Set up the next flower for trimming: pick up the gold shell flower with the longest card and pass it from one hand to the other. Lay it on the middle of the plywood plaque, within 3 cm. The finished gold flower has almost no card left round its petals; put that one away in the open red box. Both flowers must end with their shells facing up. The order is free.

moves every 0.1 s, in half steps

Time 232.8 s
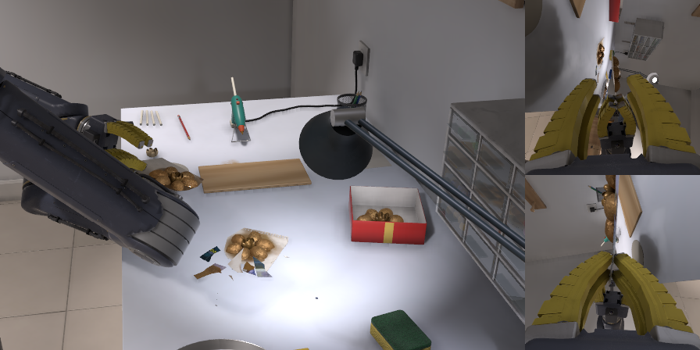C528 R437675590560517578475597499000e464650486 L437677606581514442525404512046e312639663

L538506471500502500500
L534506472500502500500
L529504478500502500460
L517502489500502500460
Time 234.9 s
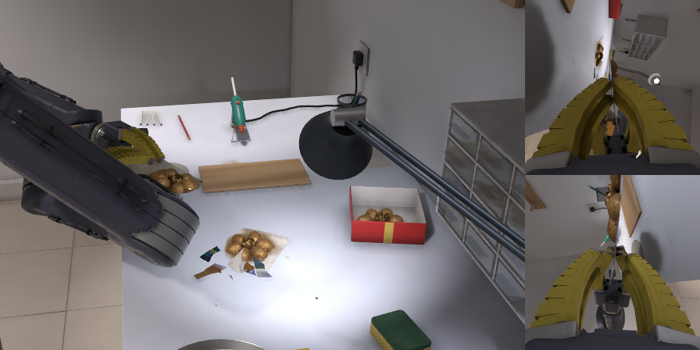C528 R437675589560517578475597499036e464650486 L445679600580513441525404512000e321643663

R487496485 L519504526
R481496474 L541506546504488502500
R478494471 L568510563511470504500
R487492469e496506480 L587514573518454506500
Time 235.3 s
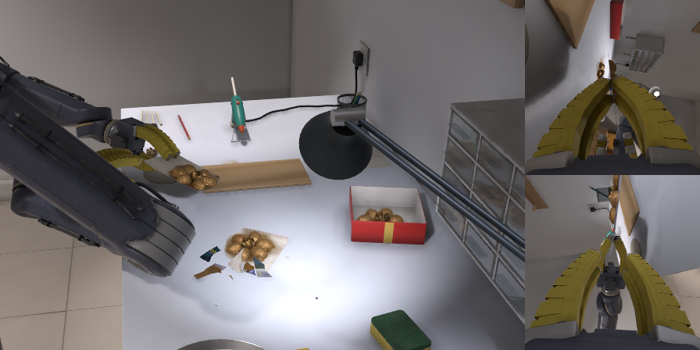C528 R433674584560517578474597499036e463652483 L456680610586517453525404511000e325644663

R500492463e508496472 L597514581522444508500
R517490452e519486458 L599516584523440509500
R525486440e525480443 L599516584523438509500
R527486438e526476441 L591518578520442512500e585530473
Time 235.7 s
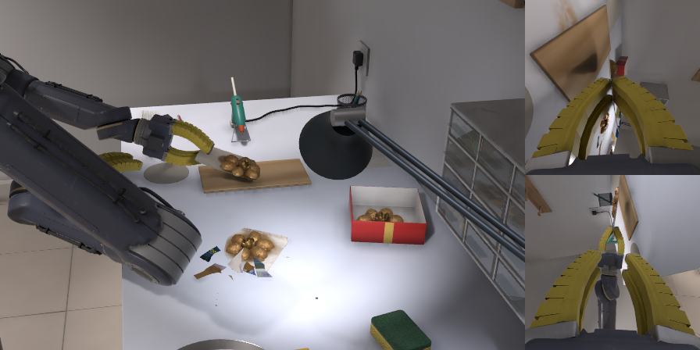C528 R437671574560517578474597499036e466649475 L476684627596527494527404506000e337649660

R523488447e520478449 L578522565517450514500e589522475
R516492466e513486466 L555532547511464522500e580504490
R508496485e506494485 L528544524503480531500e566482510
Re500500497 L505544509497492534500e552468524
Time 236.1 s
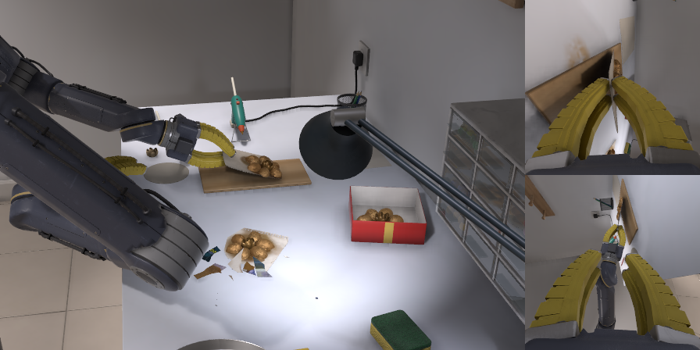C528 R440670568560517578474597499036e469646467 L486691635589542516542409508000e353650658

R500500500 L497534503496498529500
L497520500497500521500
L500510500499500511500
hold
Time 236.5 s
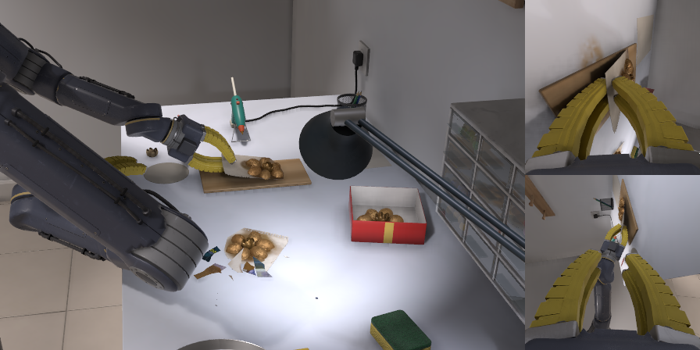C528 R440670568560517578475597499036e469646467 L485695635584553515552415510000e359646661

L500500500
hold
L500500500500500500510
L500500500500500500507
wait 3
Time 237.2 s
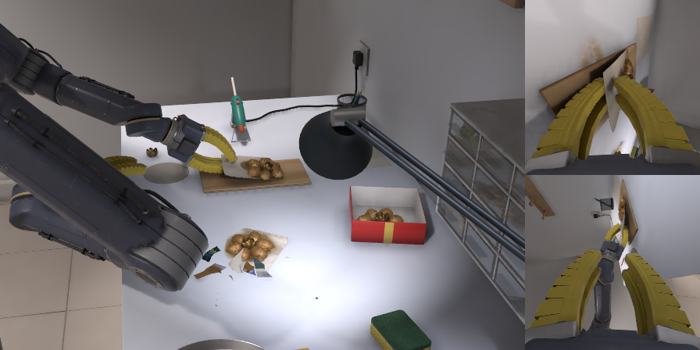C528 R440670568560517578475597499036e469646467 L485695635584553515552415510014e359646661

hold
L494500500
L482500497
L472500495
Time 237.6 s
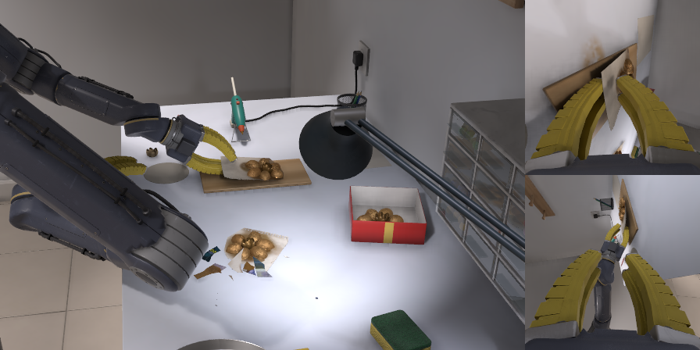C528 R440670568560517578475597499036e469646467 L484695635583553515552415510014e358646661

L468498493
L465496495
L465492498
L462476508
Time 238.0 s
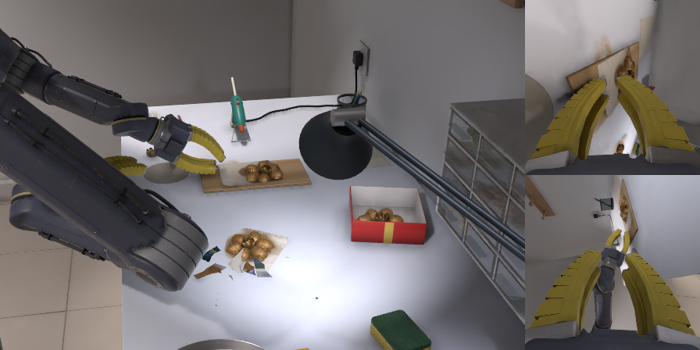C528 R440670568560517578475597499036e469646467 L477694634584553515552415510014e352645663

L458452522e467456538
L455432533500500500540
L453426537500500500540
L456432532498502501540
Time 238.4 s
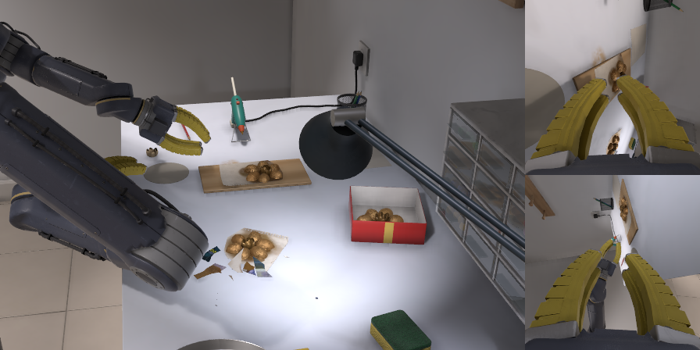C528 R440670568560517578475597499036e469646467 L467682639583553516552415510019e343635671

L465444527500502500536e475434542
L479462518500500500500e489444533
L489484509
hold
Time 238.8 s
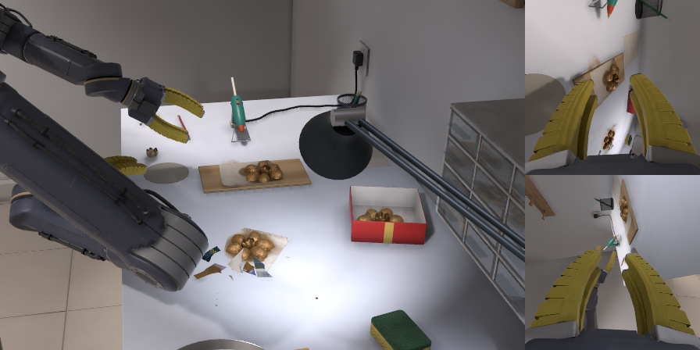C528 R440670568560517578475597499036e469646467 L462673643583553515552415510055e340625677

hold
hold
hold
hold
